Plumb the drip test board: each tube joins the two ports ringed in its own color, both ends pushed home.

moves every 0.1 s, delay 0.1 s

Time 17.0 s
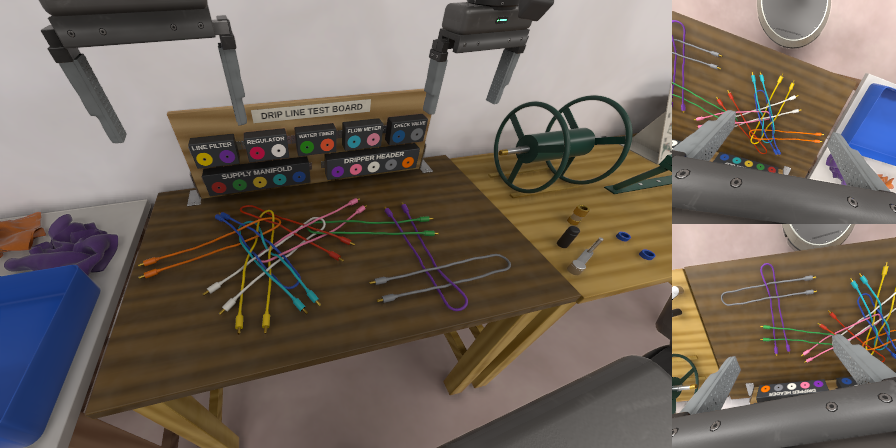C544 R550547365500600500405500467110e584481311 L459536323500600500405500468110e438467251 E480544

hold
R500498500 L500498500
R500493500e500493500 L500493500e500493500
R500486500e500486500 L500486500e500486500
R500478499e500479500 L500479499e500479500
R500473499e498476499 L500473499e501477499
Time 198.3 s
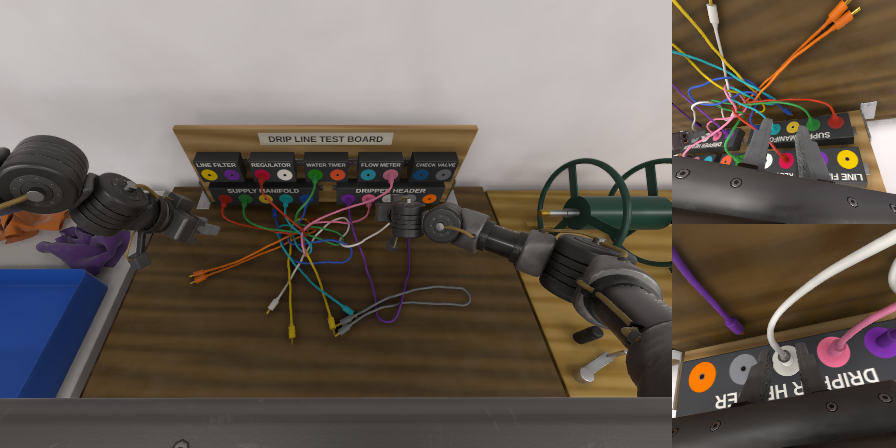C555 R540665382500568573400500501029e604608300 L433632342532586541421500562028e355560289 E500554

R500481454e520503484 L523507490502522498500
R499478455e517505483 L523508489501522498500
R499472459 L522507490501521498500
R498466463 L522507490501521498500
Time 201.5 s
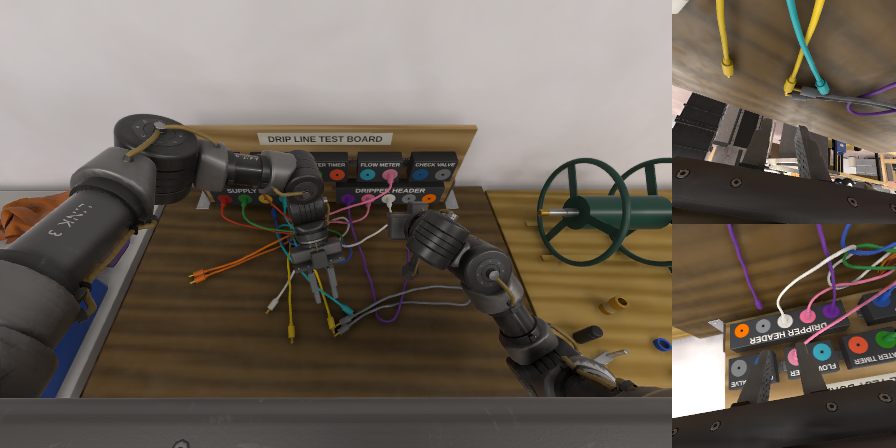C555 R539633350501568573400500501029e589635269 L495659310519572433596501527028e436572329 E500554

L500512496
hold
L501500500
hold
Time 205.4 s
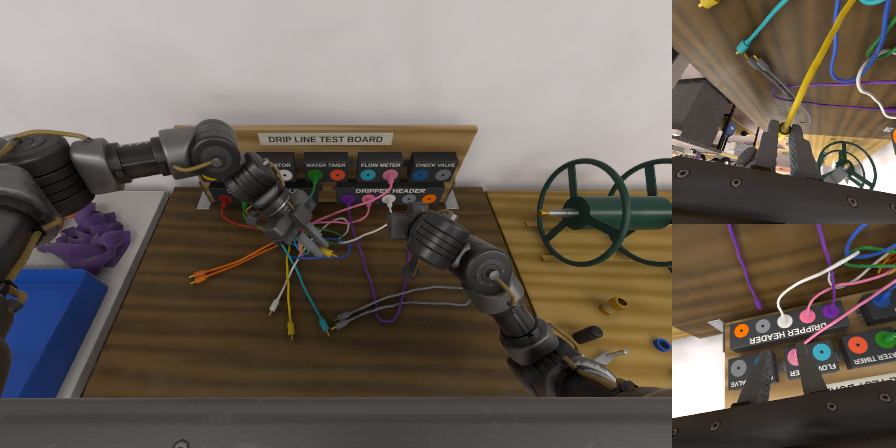C555 R540633350500568573400500501029e590635269 L492635332562574476536500593014e394571320 E500554

L481488518500479500500e470495485
L478492516500478500500
L475497513500478499500
L472502510500479499500
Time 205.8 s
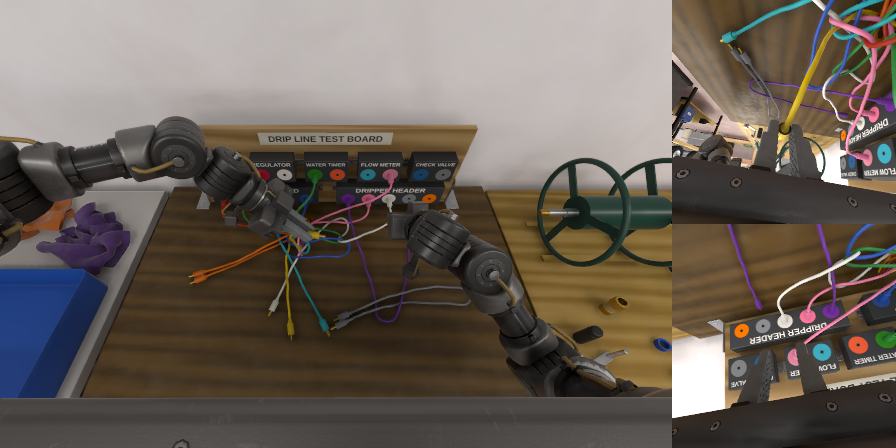C555 R540633350500568573400500501029e589635269 L485632338566574492512500599014e385570316 E500554

L470505508501479499500
L469506507500478500500
L469507507500478499500
L470507508500478499500
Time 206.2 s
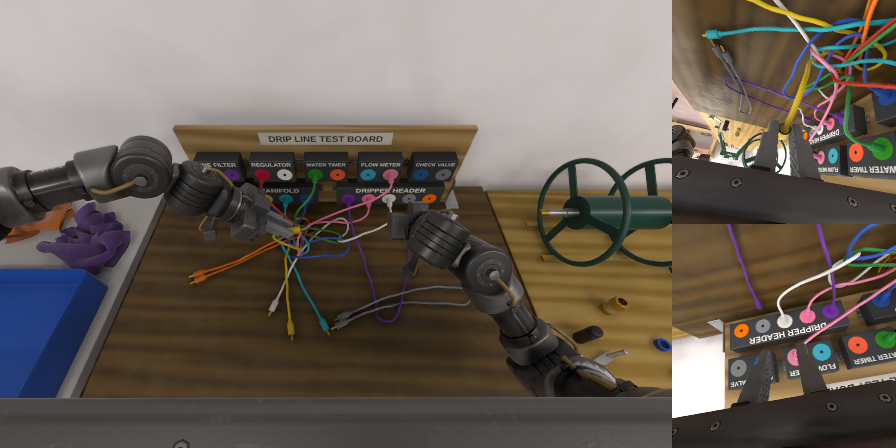C555 R540633350500568573400500501029e590635269 L472634342567573514479500598014e371573304 E500554

L469508507501479500500
L469507508501478500500
L469508507501478500500
L470510507500478499500
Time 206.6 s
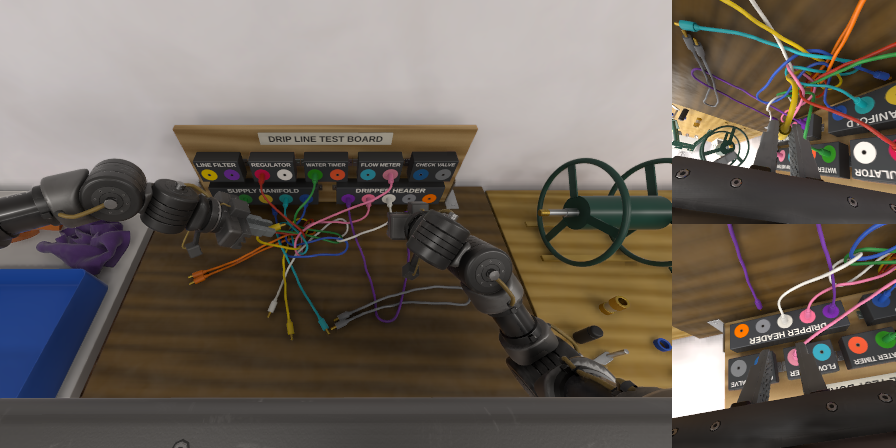C555 R540633350500568573400500501029e590635269 L460637345561572533452500588014e363576295 E500554

L472512508500479500500e487504482
L475514508500479500500e492506486
L477517508500478500500e496508489
L479521508500478500500
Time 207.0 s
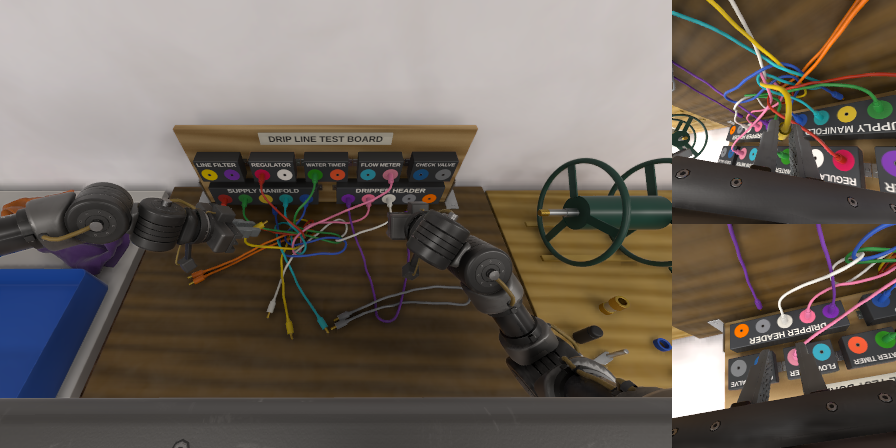C555 R540633350501568573400500501029e590635269 L451642348549572549429501571014e360579288 E500554

L480523510500478501500
L482523510500479501500
L484523513500478501500
L489521517500478501500
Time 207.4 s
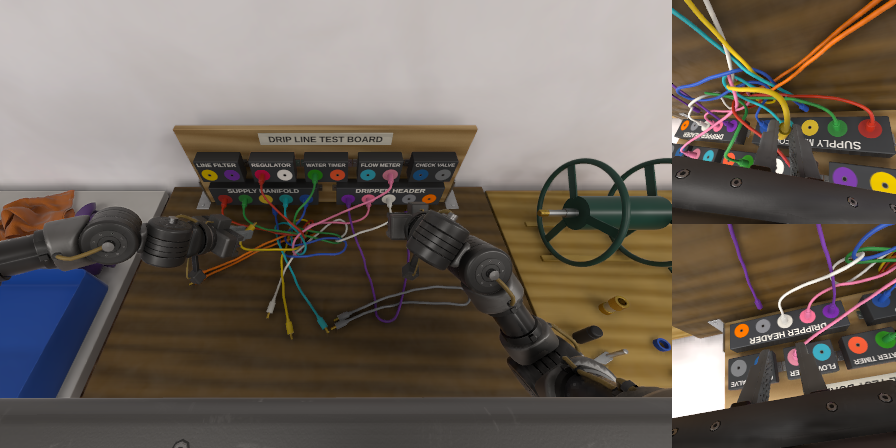C555 R540633350501568573400500501029e590635269 L444651353533572561412500547014e361585287 E500554

L494519523500479500500
L501514527501481500500
L506511529500483500500
L510508531500485501500e531512527
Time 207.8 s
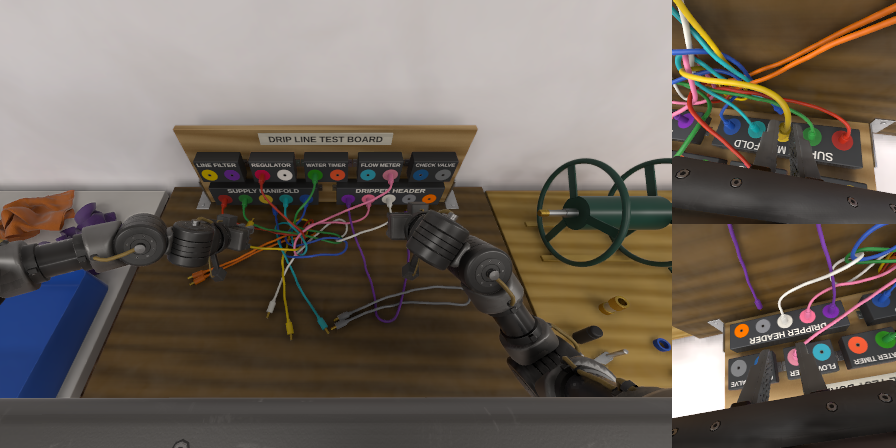C555 R540633350501568573400500501029e590635269 L443657361518572567403500526014e367591290 E500554

L510507532500486501500e532511526
L509509530500488501500e530510522
L508510529500490500500e528510518
L505511526500493500500
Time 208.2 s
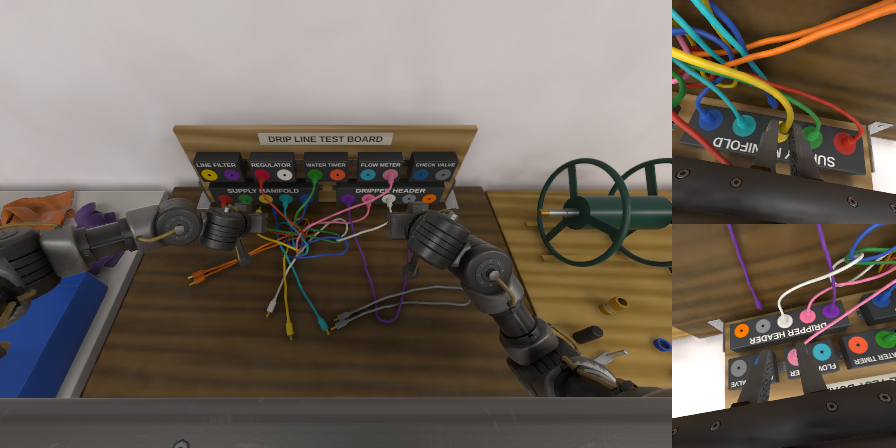C555 R539633350501568573400500501029e590635269 L447661374505572569400500507014e381596301 E500554

L503511523500495500500
L501510517500496500500
L501507512
L500504506
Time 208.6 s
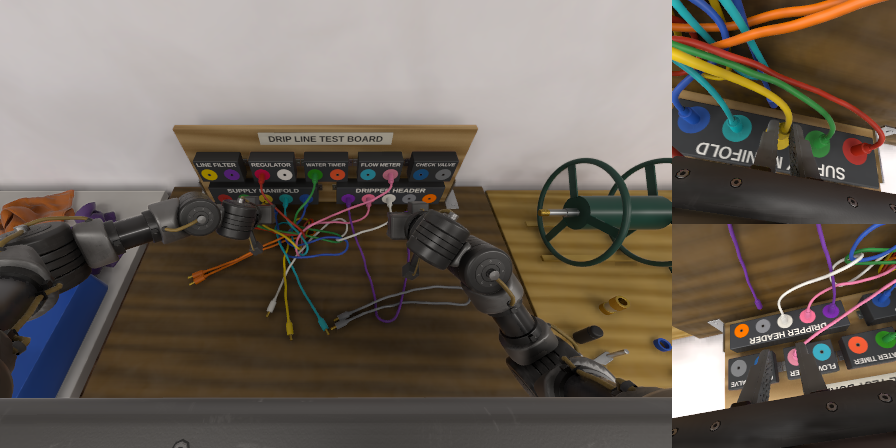C555 R540633350501568573400500501029e589635269 L447665381501573569400500501014e387598304 E500554

L500501503
hold
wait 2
L500500503
L500500506
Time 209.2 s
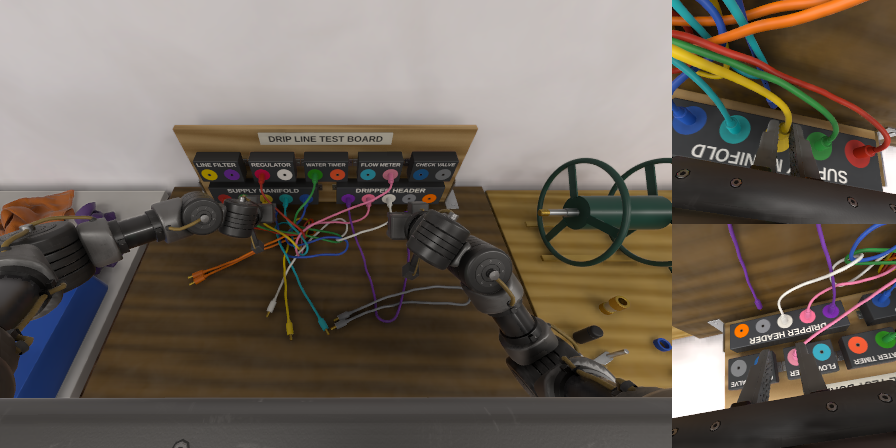C555 R540633350501568573400500501029e590635269 L448665382501572569400500501014e388598304 E500554

L500500508
L500500508
L500500508
L500500510
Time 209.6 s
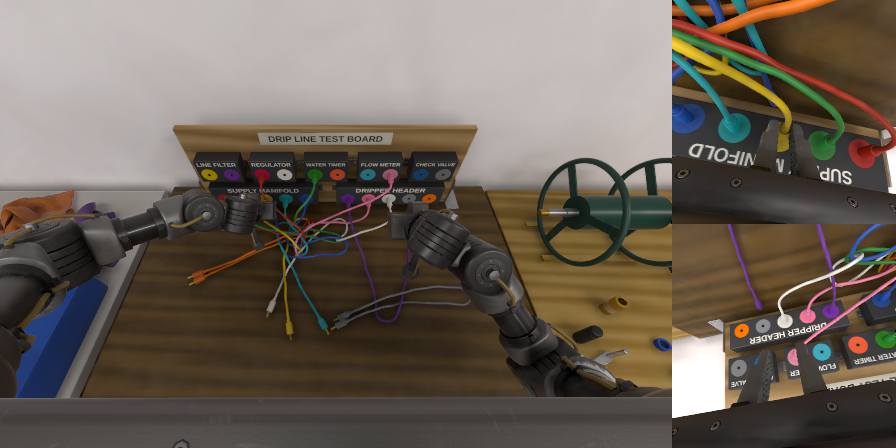C555 R540633350501568573400500501029e589635269 L448665384501573569400500501014e389598305 E500554

L499500509501499500500
hold
hold
L499501505503500500500
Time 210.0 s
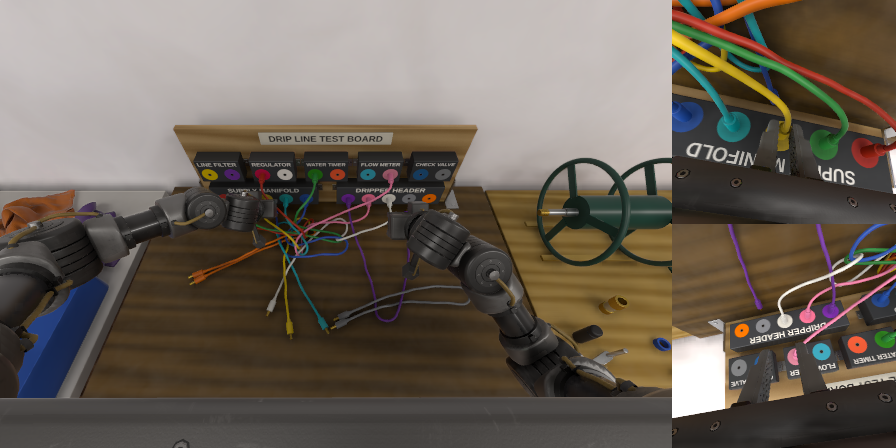C554 R540632350501568573400500501029e589635269 L448665386501572569400500501014e390598306 E500554

L499501505505500500500
L499500506500500500500
L499499507494499500500
L499499508496499500500
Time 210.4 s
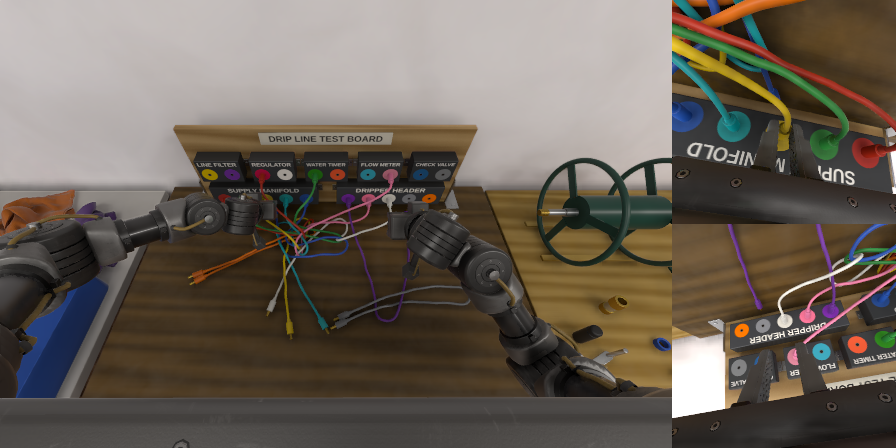C554 R540632350501568573400500501029e590635269 L448665387501572569400500502014e390598307 E500554

L499501508502499500500
L499501508
hold
hold
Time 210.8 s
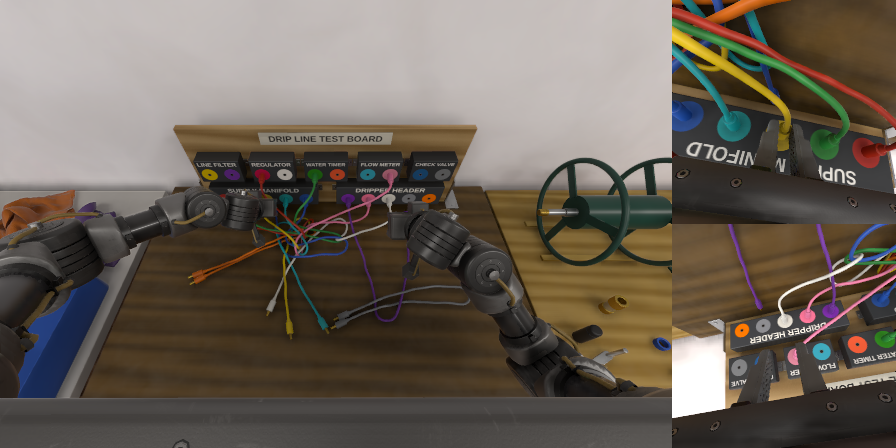C554 R539632351501568573400500501029e589635270 L448665387501572569400500501014e390599307 E500554

L499501508502499501500
hold
hold
hold
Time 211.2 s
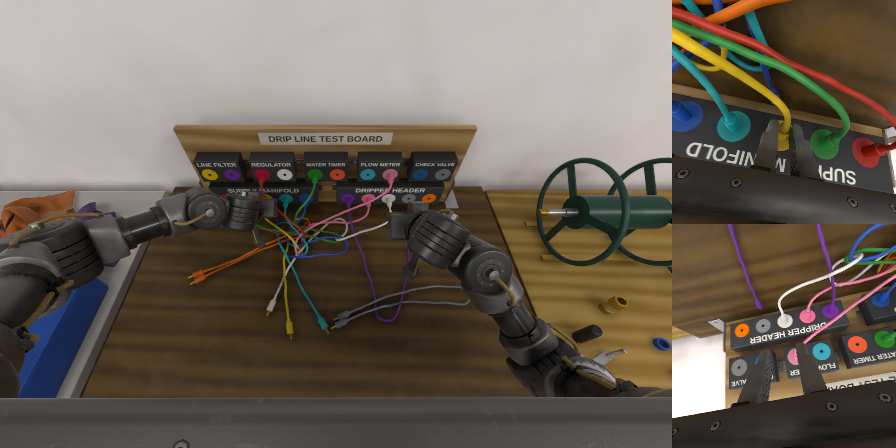C554 R540632351501568573400500501029e589636270 L448665387501572569400500501014e390599307 E500554

L499501511502500500500
L499501514503500500500
L498501517e504495506
L498501519503499500500
hold
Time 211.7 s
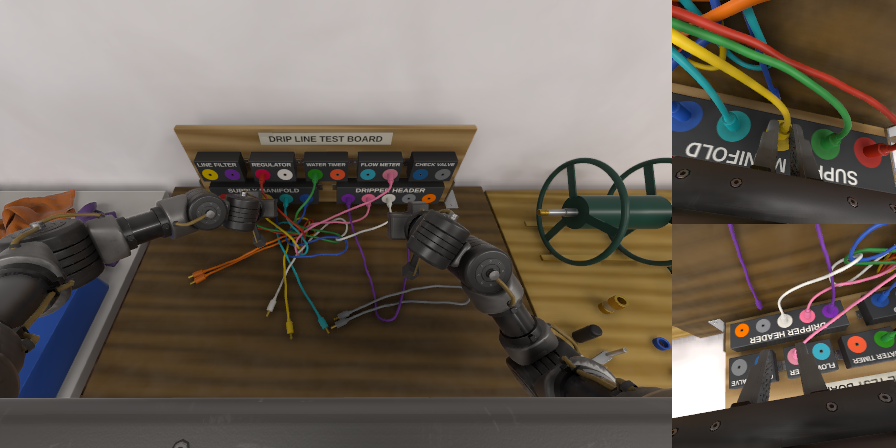C554 R540632351501568573400500501029e590636270 L448665388501571570400500502014e390598308 E500554

hold
hold
hold
L499500507
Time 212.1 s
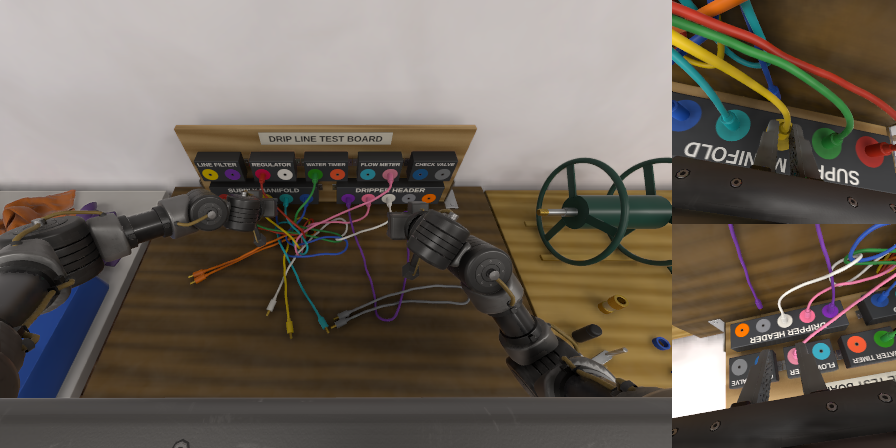C554 R540632351501568573400500501029e589636270 L448665389501570571400500502014e391598308 E500554

L499500500
L500501499501499500500
L500501499
hold
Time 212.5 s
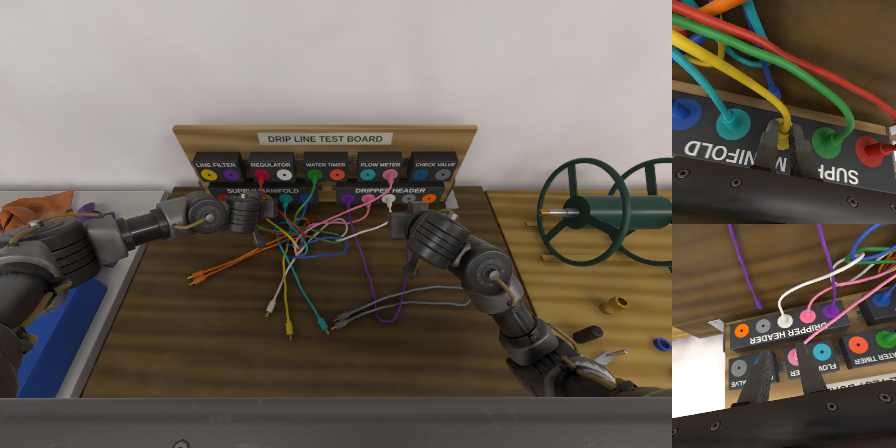C555 R540633350501569573400500501029e589635268 L448665387501569572400500501014e389598305 E500554

hold
L499501499
Re493502497 L500501499
Re481507492
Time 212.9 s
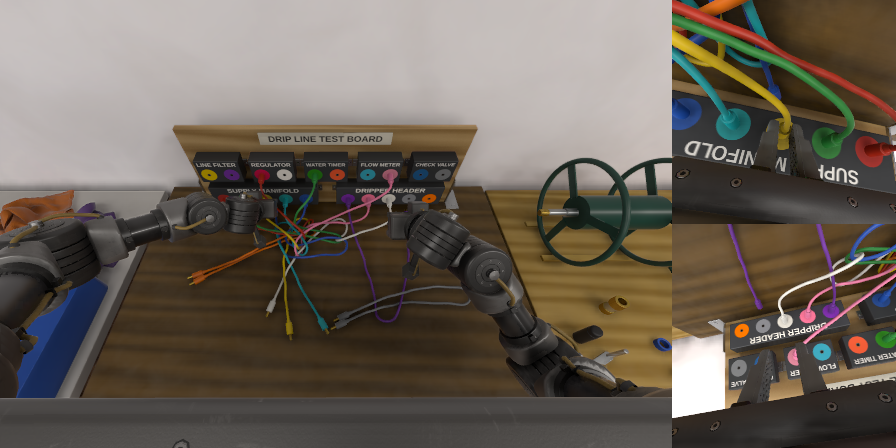C555 R539633350501568573400500501029e589635269 L448665387501569572400500501014e389598306 E500554

Re469511489
Re462512488
Re460510490
Re458508492
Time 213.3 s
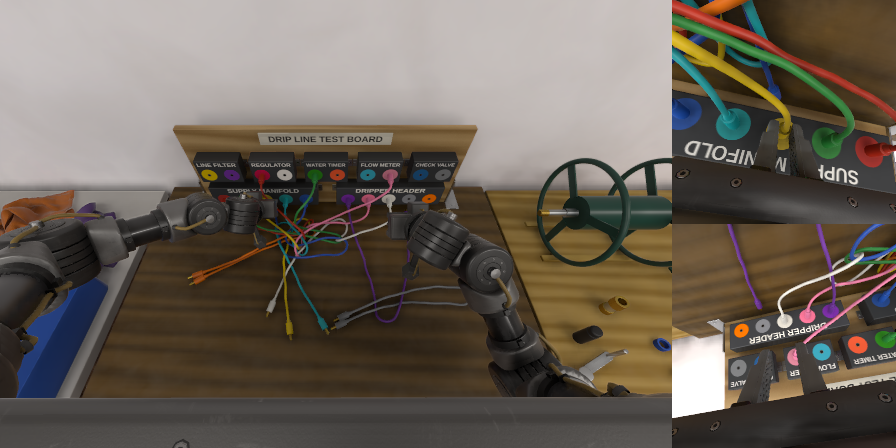C555 R540633350500568573400500501029e580639265 L448665388501569572400500501014e390598306 E500554

R500499500e458505494
R499499500e458502496 L499501499499500500514
R493500502500497500500e469500500
R486501506501493500500e485499504 L499500498
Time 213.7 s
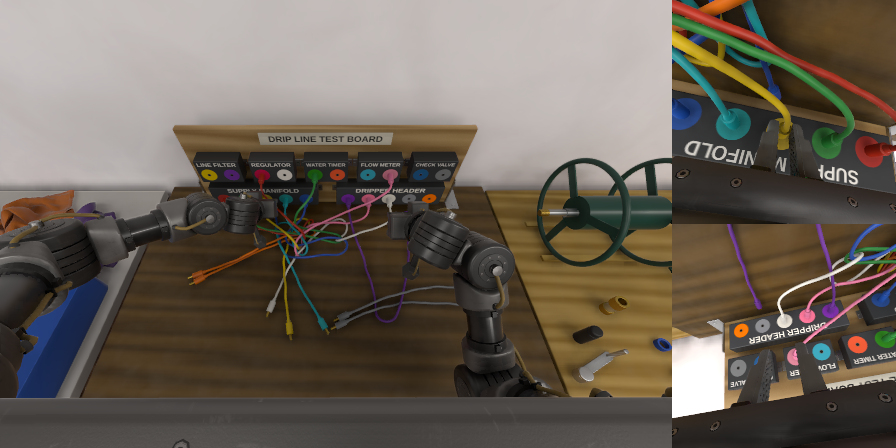C555 R539633350500568573400500501029e564641262 L448665388501569572400500501014e390598306 E500554

R476502512502487500500e496497509 L500497492500500501500
R467502516502482500500e499495514 L501493482500501501500
R461503518502479500500e499494517 L499488467500506500500
R460503517502478501500e500493519 L497483455500512500500
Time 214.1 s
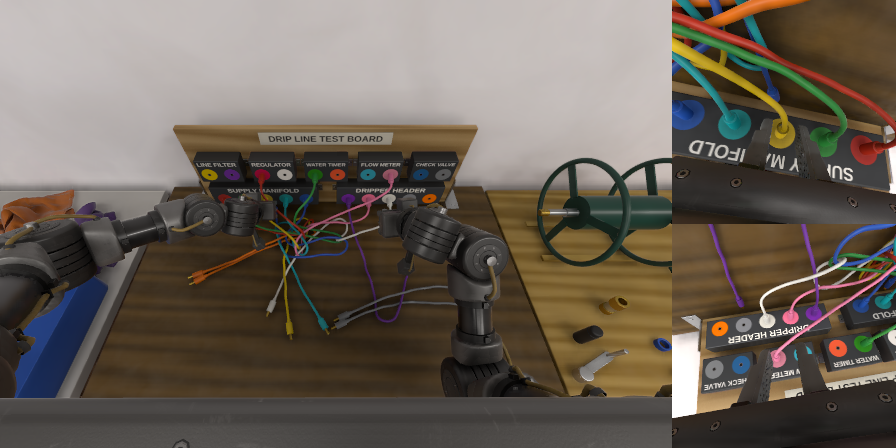C555 R531633354489567574401500486029e560640265 L448664384501569572400500502028e387598304 E500554

R462502514501478501500e484492520 L493480449500517500500
R465501511500478500500e477488524 L492479450499519500500
R471498507500481500500e519483539 L490481460498517500500
R483502501498486499500e561478546 L489484470498513500500
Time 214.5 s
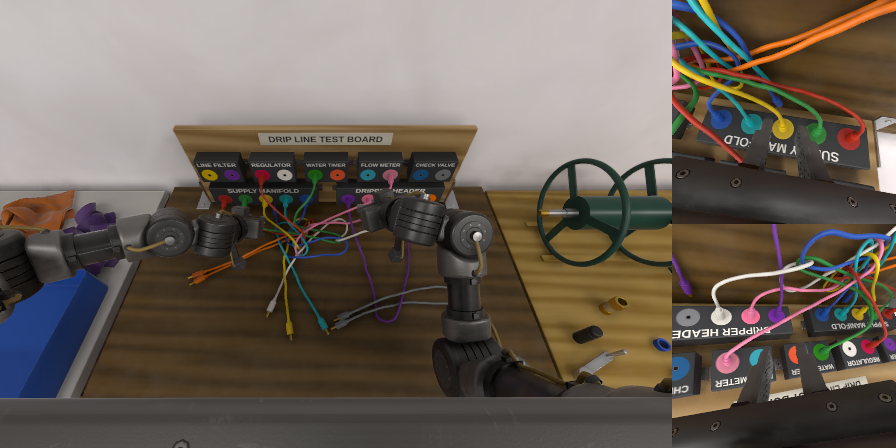C555 R517634360469566569409500458029e556637274 L446657366514570570402500520028e373592296 E500554

R495507497496490498500e562478539 L490486478497510501500
R497507496496491499500e536482526 L491486480497510501500
R492503494496488498500e528479526 L485482477497511501500
R489502491495484496500e535470533 L475476470495513502500
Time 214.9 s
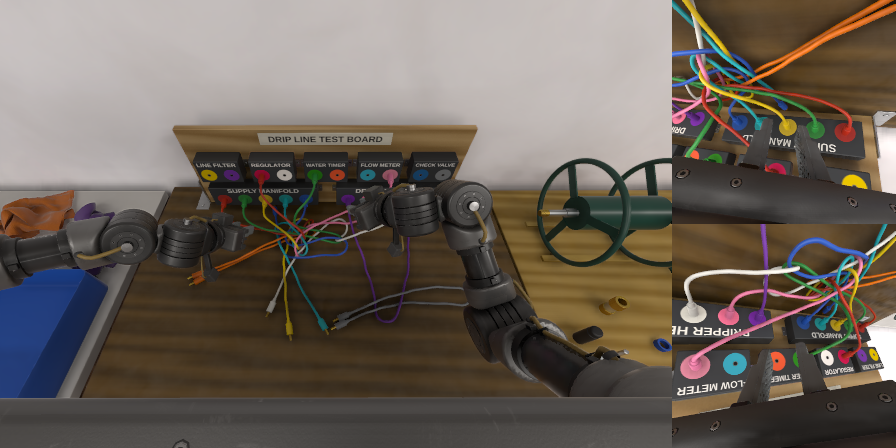C555 R511635360458568560418500443029e575628289 L441651355525572564407500537028e360583288 E500554

R490502487494481494500e537462537 L469469466494515503500
R492504485493480494500e529462534 L468466464493516504500
R493504485493480494500e520465530 L472469466493515504500
R492504485494480493500e513465528 L475473471494513503500
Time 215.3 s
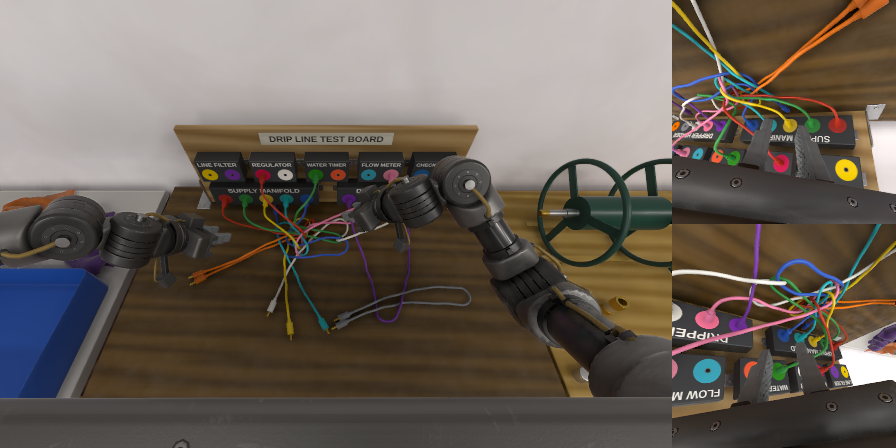C555 R508636356452574546432501427029e586617299 L432641344533577555415499552028e353571280 E500554

R490503485495480493500e508465527 L480480478496510502500
R490503485495480492500e504465526 L485486485497507502500
R490503485495480492500e500465525 L491492491498504501500
R491504486496480492500e497464524
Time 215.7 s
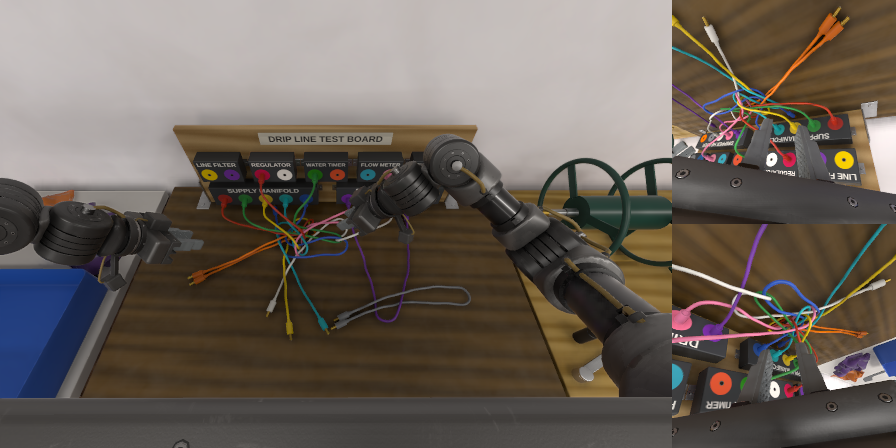C555 R504638350450583525456500410029e589601312 L423632334537582545423500564028e346561270 E500554

R490505486497480492492e492466522 L500499499500501500500
R488507486498480492500e487467521
R481515489498481492500e477470520
R472526494498482492500e466473519
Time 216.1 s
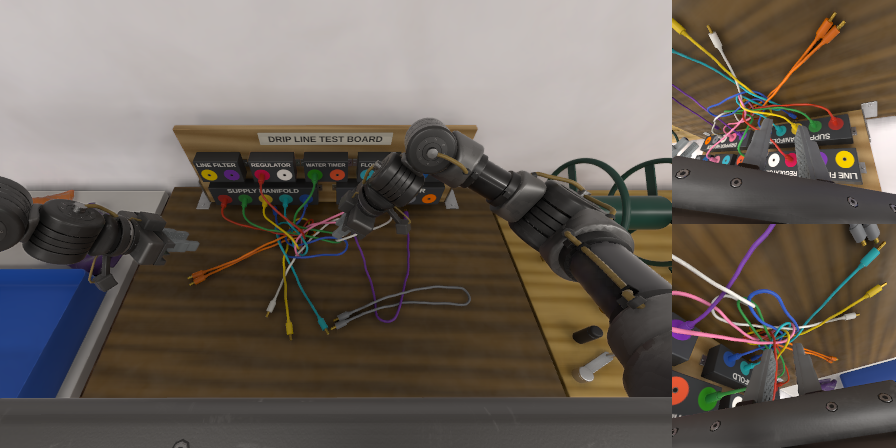C555 R499640344455589509481500402021e584588320 L422632334537582544424500565028e345561269 E500554

R468533499499485493500e460478516
R471532503500489495500e462489509
R478526503500493497500e470499503
R485518502500496499500e478504500
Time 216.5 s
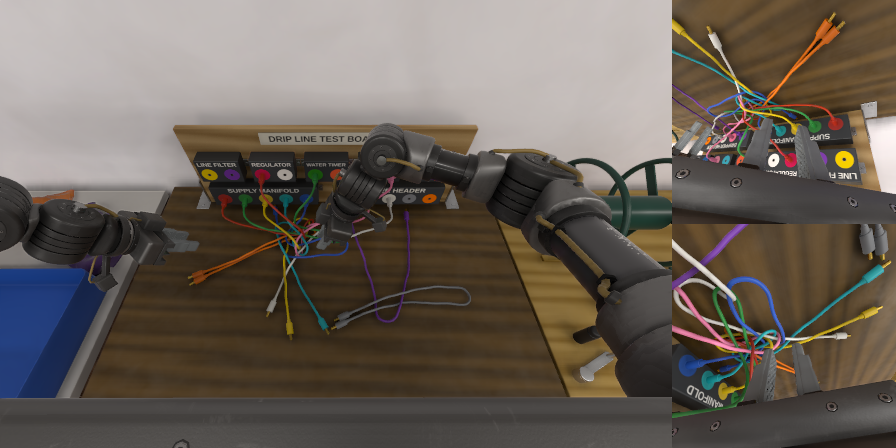C555 R489651344461592500499500400021e573583324 L422632334537582544424500565028e346561269 E500554

R491511501
hold
hold
hold
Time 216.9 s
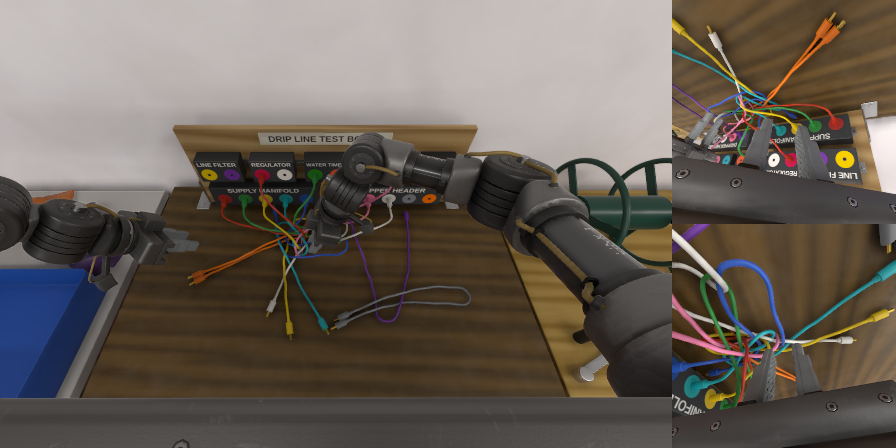C555 R484656345462593499502500400021e567584324 L422632334537582544424500565028e345561270 E500554

R500511500
R499523501
R499533501
R498533501
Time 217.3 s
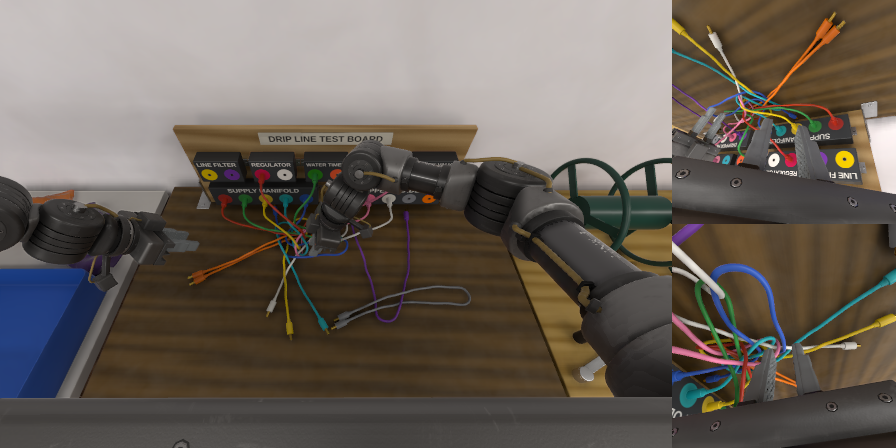C555 R484663345462593499502500400021e565588323 L422632334537582544424500565028e345561270 E500554

R499528500
R500519500
R500509500
R500503500
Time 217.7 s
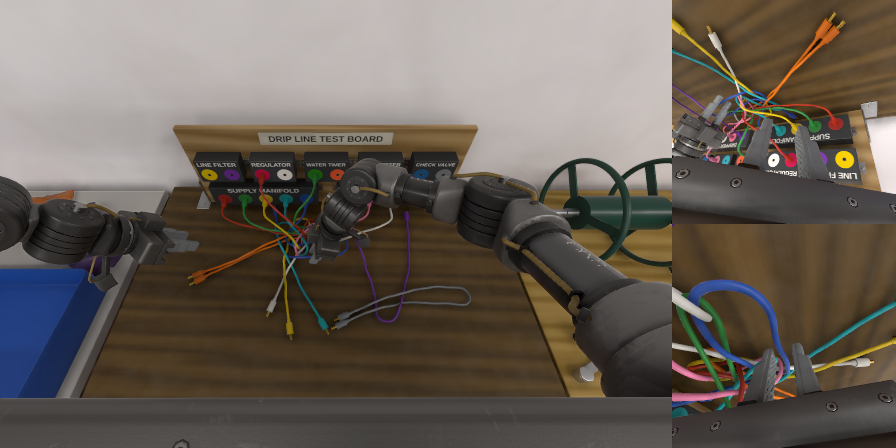C555 R484671345462593499502500400021e564592321 L422632334537582544424500565028e346561269 E500554

hold
R500500500500500499494
hold
hold
R501500500500500500495
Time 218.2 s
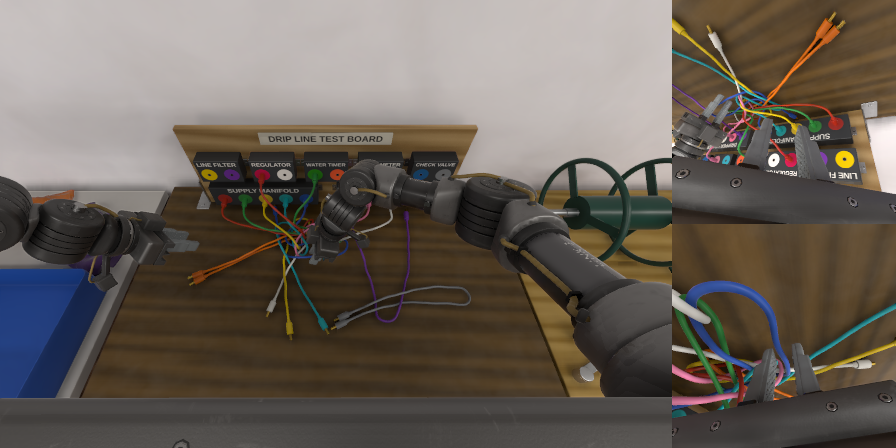C555 R484672345463593499502500400015e563592321 L422632334537582544424500565028e346561269 E500554

hold
R501500500500500501497
hold
R500500500500500500497
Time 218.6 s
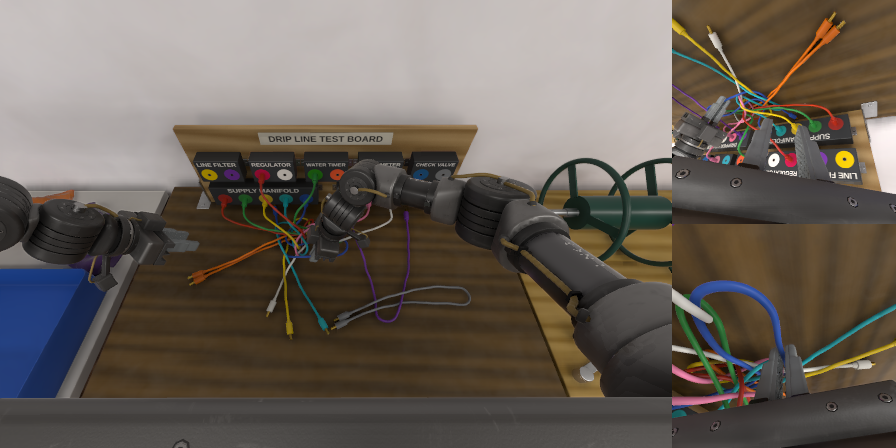C555 R484672345463593499502500400006e564592321 L422632334537582544424500565028e345561269 E500554

hold
hold
R500499500500500500504
hold
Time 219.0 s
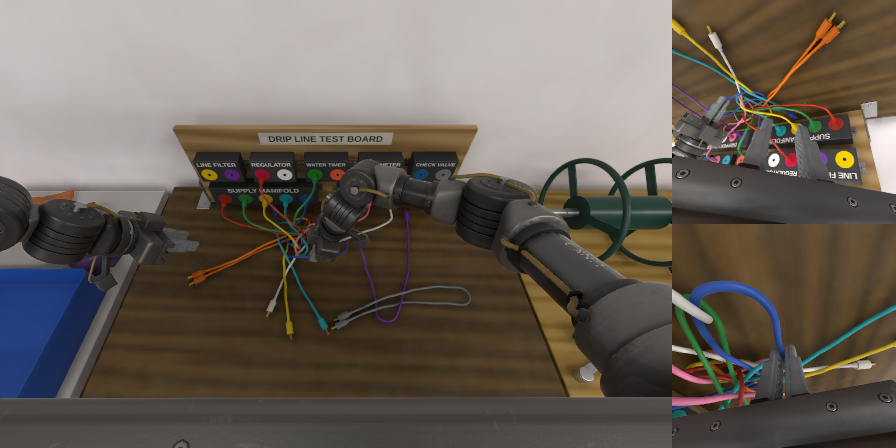C555 R484672345463593499502500400005e563592321 L422632334537582544424500565028e346561269 E500554

hold
hold
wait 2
R509497498500501500500
R519493497500502500500
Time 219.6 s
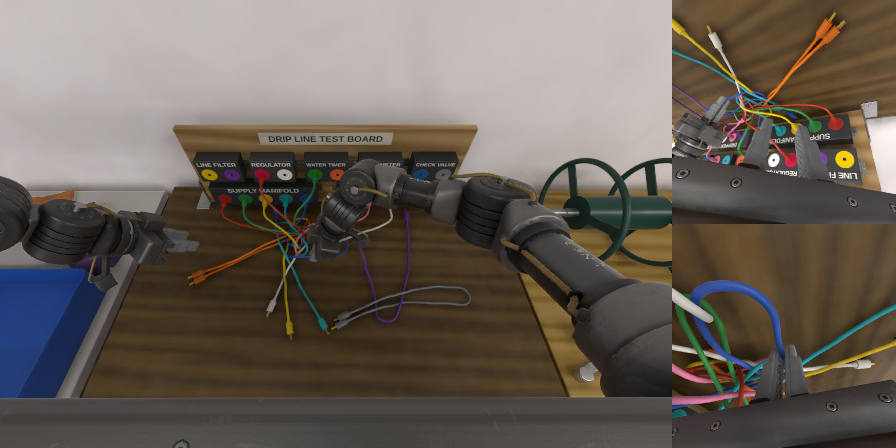C555 R484671345463593499502500400005e564592321 L422632334537582544424500565028e346561269 E500554

R534489496500504500500
R543486496500505500500
R551487496500506500500e553494495
R551490497500506500500
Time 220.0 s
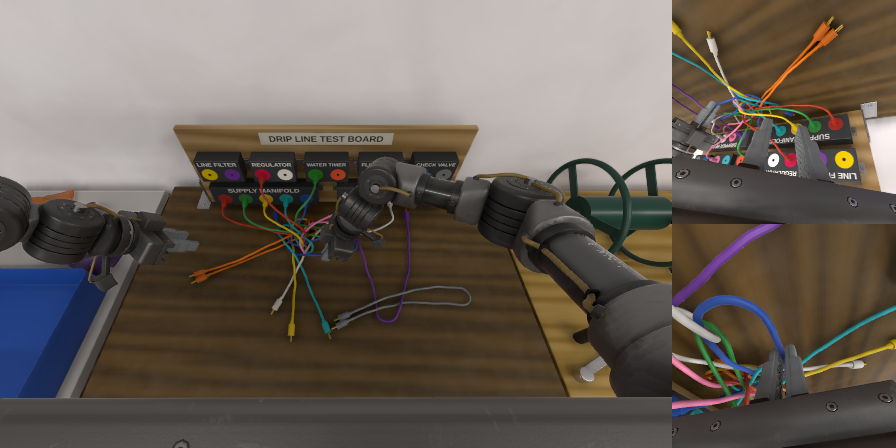C555 R495668344463593501498500400005e576591320 L422632334537582544424500565028e346561269 E500554

R546493498500505500500
R536495499500504500500
R526497500500503500500
R517499500
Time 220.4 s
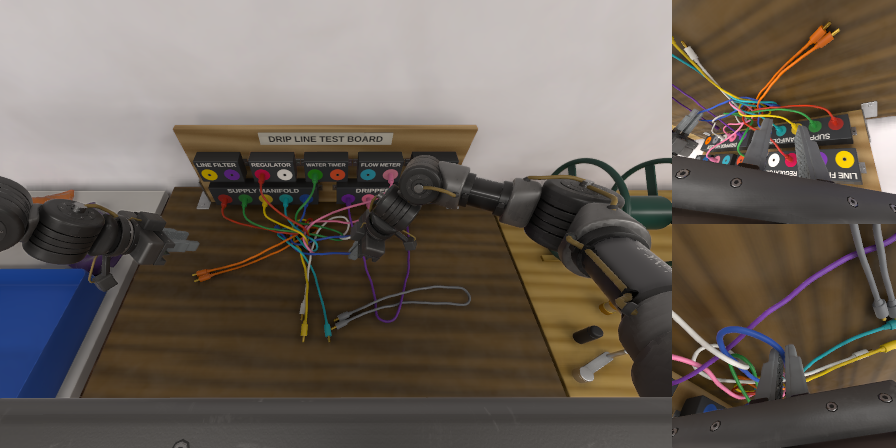C555 R511665343463593504491501400005e593590317 L422632334537582544424500565028e345561269 E500554

R510499500
hold
R502500500500501499500
hold
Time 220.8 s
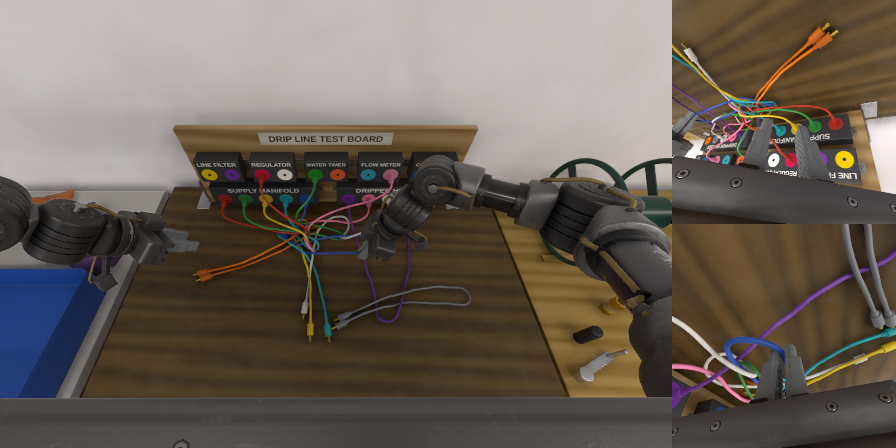C555 R516664343462593504489500401005e597589316 L422632334537582544424500565028e346561269 E500554

R500500500
hold
R503500500500498500500
R508500499499494500500
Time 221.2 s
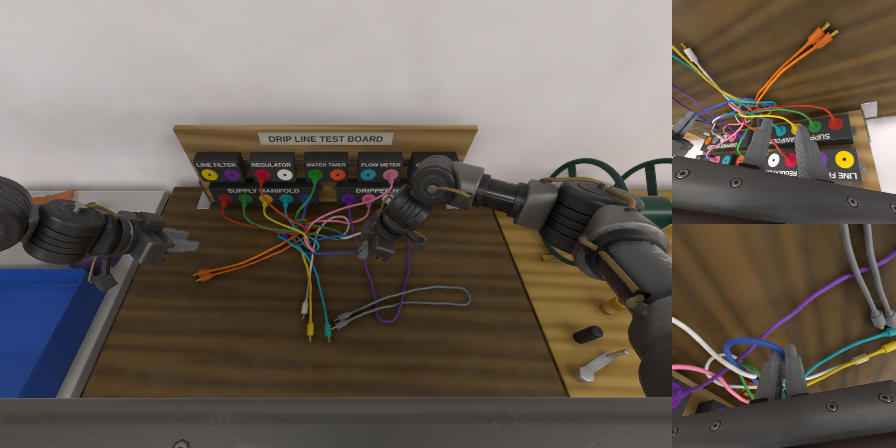C555 R516664343463593505489501401005e597589316 L422632334537582544424500565028e346561269 E500554

R515501499499489499500
R521501499500483498500
R525502499500480498500
R526502498500478498500
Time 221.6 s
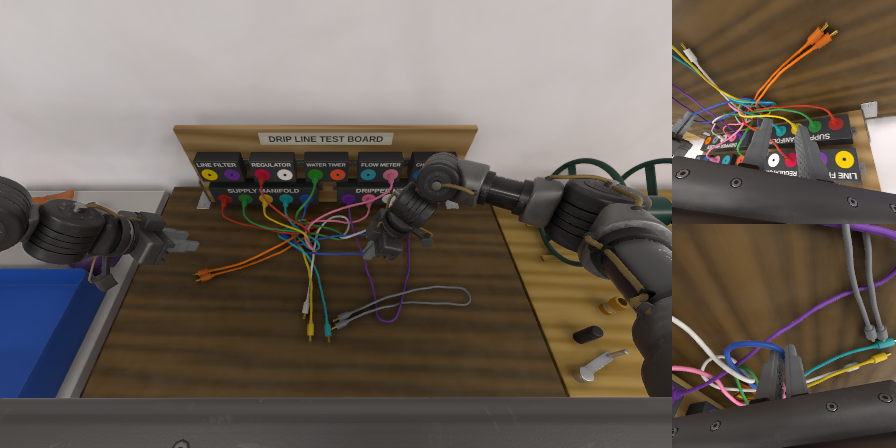C555 R522665343464593498505500400005e600587316 L422632334537582544424500565028e346561269 E500554

R526502498500478498500
R526502498501478497500
R525502498501479498500
R524503498501478498500
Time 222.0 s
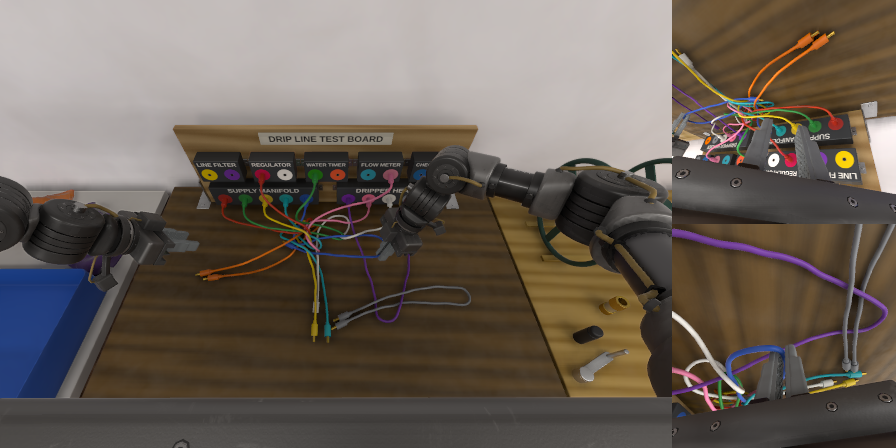C555 R530665342467594490530500404005e601584316 L422632334537582544424500565028e346561269 E500554

R522502498500480498500
R519502499500483498500
R515502499500487498500
R511501499501490499500
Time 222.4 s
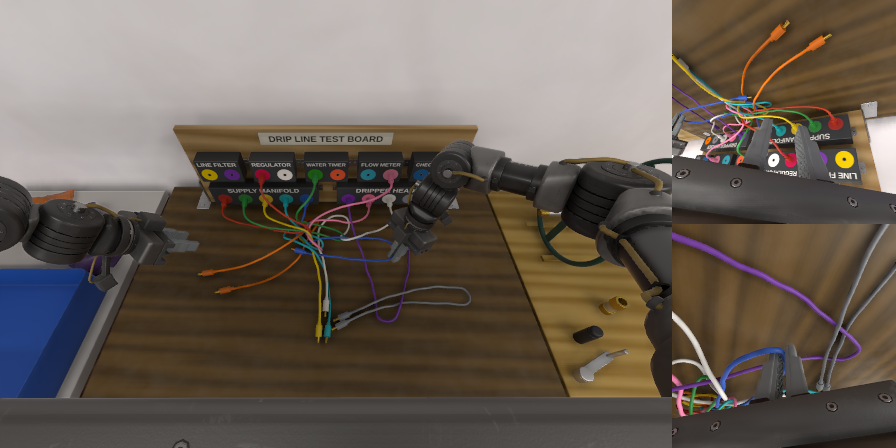C555 R538667341473595483555500416005e601580318 L422632334537582544424500565028e346561269 E500554

R507501499501494499500
hold
hold
hold
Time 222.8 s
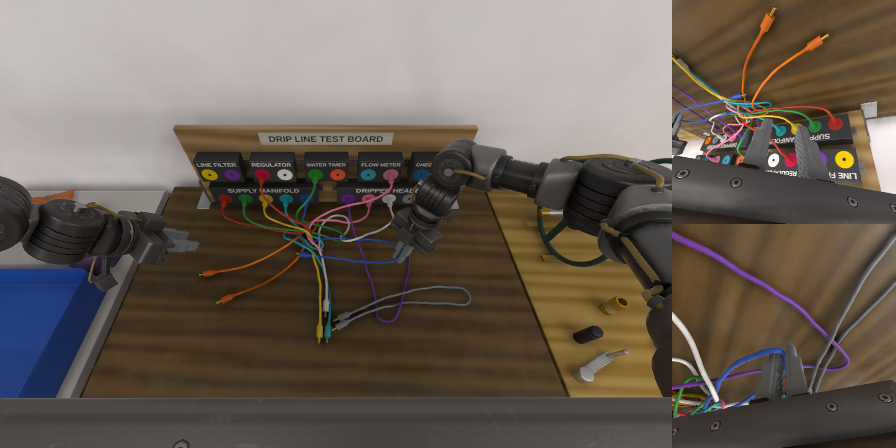C555 R540667341475595482561501420005e601580318 L422632334537582544424500565028e346561269 E500554

hold
hold
R503500500500496499500
R506501501500491499500
R510501502501486498500e493491506
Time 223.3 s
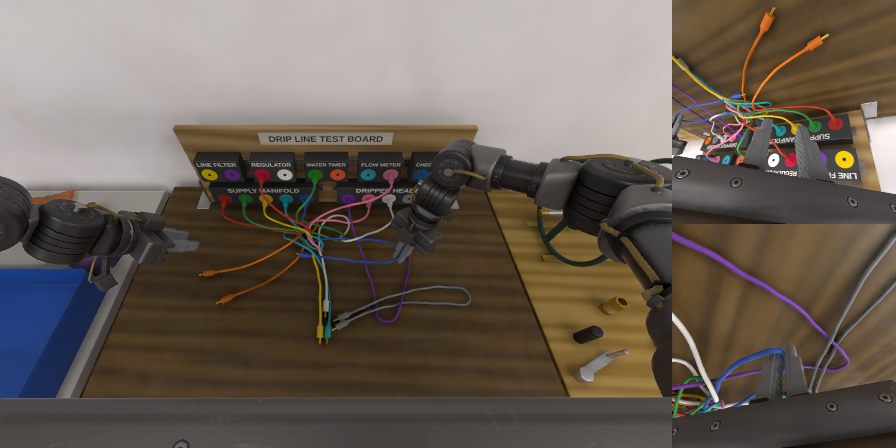C555 R541667341476595481563500422005e601579318 L422632334537582544424500565028e346561269 E500554

R512502502502482498500e492489507
R514502502502480498500
R514503502502479498500e491488507
R514502503503480498500e490486509
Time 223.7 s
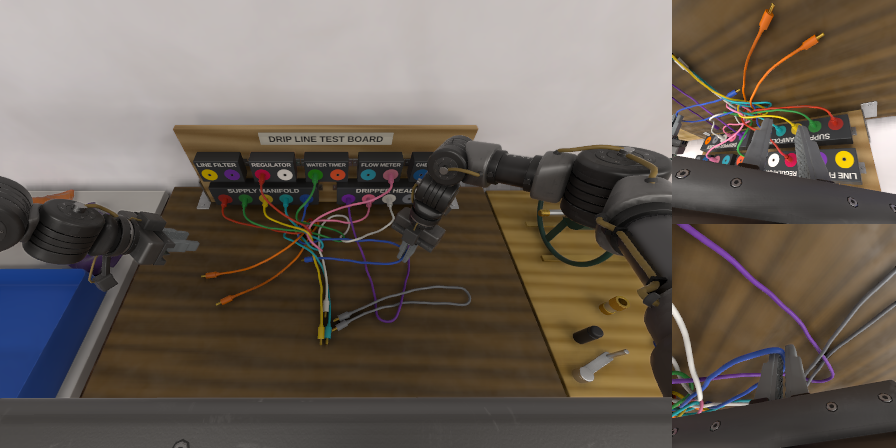C555 R545668342483596478579501439005e598575321 L422632334537582544424500565028e346561269 E500554

R514502504503480498500e492485507
R515502505503480498500
R514502505503479498500
R513502506503479498500
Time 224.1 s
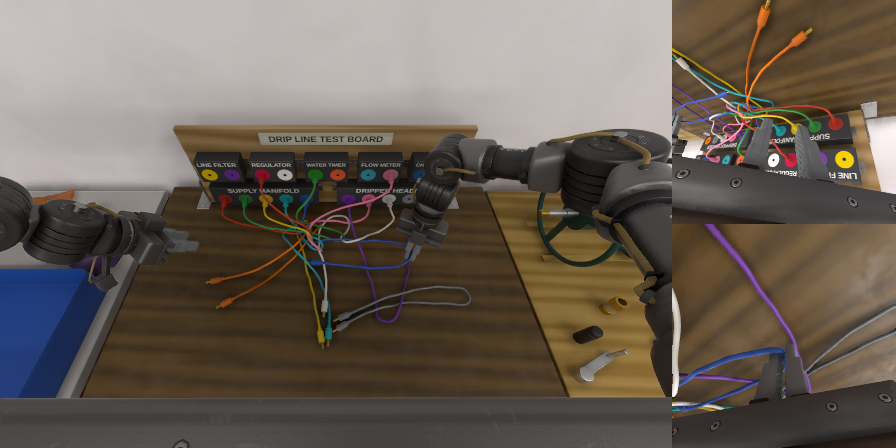C555 R550669343490597478592500462005e595571323 L422632334537582544424500565028e346561269 E500554

R513502506503479499500
R513502507502480499500
R513502506502480499500
R511502506502483499500
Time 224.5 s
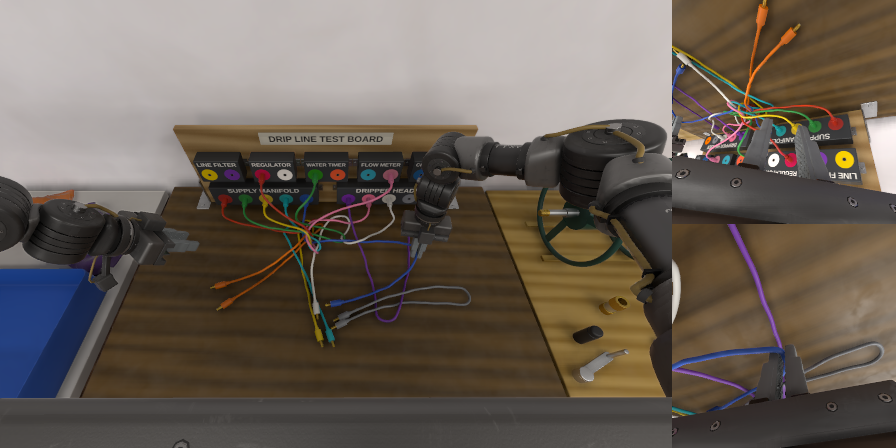C555 R554670346497598480599500488005e593569324 L422632334537582544424500565028e346561269 E500554

R510502505502485500500
R508501504502490500500
R506500502501493500500
hold
